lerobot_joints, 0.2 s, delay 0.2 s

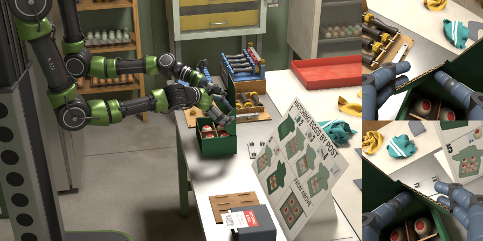R joints -22 4 88 47 -28 78, 651 10 174, 80 5 -59, -14 -96 -26, 34, tips 0 -25 145, 12 25 146, -12 27 147. L joints -2 -6 99 52 -32 72, 627 187 174, 79 17 -59, 38 -89 26, 34, tips 0 25 145, 12 -25 146, -12 -27 147. Torso joints 742. Base. Camera 540 -1610 1051, -4 87 -48, 100 2 -4
{"right_j1.pos": -22.0, "right_j2.pos": 4.3, "right_j3.pos": 88.0, "right_j4.pos": 46.7, "right_j5.pos": -27.8, "right_j6.pos": 77.8, "right_grip.pos": 27, "right_thumb_x.pos": 0.0, "right_thumb_y.pos": -24.8, "right_thumb_z.pos": 144.9, "right_index_x.pos": 11.5, "right_index_y.pos": 24.8, "right_index_z.pos": 146.4, "right_middle_x.pos": -11.5, "right_middle_y.pos": 27.3, "right_middle_z.pos": 146.6, "left_j1.pos": -1.6, "left_j2.pos": -6.0, "left_j3.pos": 99.1, "left_j4.pos": 51.8, "left_j5.pos": -32.0, "left_j6.pos": 72.3, "left_grip.pos": 27, "left_thumb_x.pos": 0.0, "left_thumb_y.pos": 25.2, "left_thumb_z.pos": 144.9, "left_index_x.pos": 11.5, "left_index_y.pos": -25.3, "left_index_z.pos": 146.1, "left_middle_x.pos": -11.5, "left_middle_y.pos": -27.0, "left_middle_z.pos": 146.7, "t1.pos": 742.5, "forward.pos": 0.0, "left.pos": 0.0, "turn_left.pos": 0.0}

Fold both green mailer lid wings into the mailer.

{"right_j1.pos": -19.8, "right_j2.pos": 2.7, "right_j3.pos": 89.5, "right_j4.pos": 57.5, "right_j5.pos": -36.6, "right_j6.pos": 65.4, "right_grip.pos": 8, "right_thumb_x.pos": 0.0, "right_thumb_y.pos": -12.1, "right_thumb_z.pos": 140.9, "right_index_x.pos": 11.5, "right_index_y.pos": 14.7, "right_index_z.pos": 143.6, "right_middle_x.pos": -11.5, "right_middle_y.pos": 16.6, "right_middle_z.pos": 143.5, "left_j1.pos": 1.0, "left_j2.pos": -7.4, "left_j3.pos": 99.9, "left_j4.pos": 61.1, "left_j5.pos": -41.2, "left_j6.pos": 61.2, "left_grip.pos": 7, "left_thumb_x.pos": 0.0, "left_thumb_y.pos": 13.2, "left_thumb_z.pos": 141.2, "left_index_x.pos": 11.5, "left_index_y.pos": -14.0, "left_index_z.pos": 143.7, "left_middle_x.pos": -11.5, "left_middle_y.pos": -16.1, "left_middle_z.pos": 143.4, "t1.pos": 742.5, "forward.pos": 0.0, "left.pos": 0.0, "turn_left.pos": 0.0}
